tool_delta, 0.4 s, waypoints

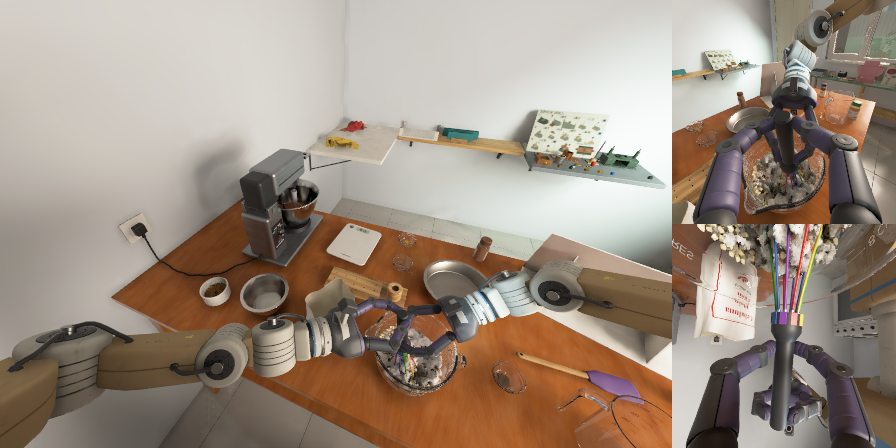R 141 510 263, -86 49 -12, 13 0 -99, 14, tips 0 -15 145, 0 16 146. L 122 434 262, 94 16 30, 31 -1 -95, 14, tips 0 15 145, 0 -16 146. Base. Head 1 38. Camera 725, 0 62 79, 100 0 0

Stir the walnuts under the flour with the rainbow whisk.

R533439480500500500486t500528485i500458472 L489447549500500500486t500471484i500543471
